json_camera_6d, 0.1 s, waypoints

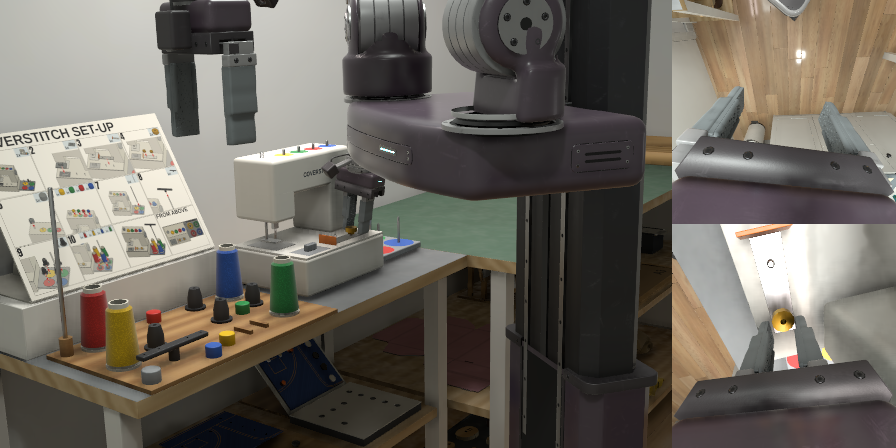R 42 3 1898, -8 95 31, -78 -25 57, 29. L -123 -96 897, 4 97 22, 63 15 -76, 94. Base. Camera 537, -3 -97 -23
{"right": {"position": [0.042, 0.003, 1.898], "rotation": [-0.615, 0.193, -0.765, -0.784, -0.251, 0.567], "gripper": 0.029}, "left": {"position": [-0.123, -0.096, 0.897], "rotation": [0.774, -0.168, 0.611, 0.632, 0.152, -0.760], "gripper": 0.094}, "base": [0.000, 0.000, 0.000]}

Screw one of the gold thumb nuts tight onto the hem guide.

{"right": {"position": [0.037, 0.003, 1.898], "rotation": [-0.616, 0.193, -0.763, -0.784, -0.248, 0.570], "gripper": 0.028}, "left": {"position": [-0.120, -0.098, 0.896], "rotation": [0.782, -0.160, 0.603, 0.623, 0.154, -0.767], "gripper": 0.094}, "base": [-0.001, 0.000, -0.001]}
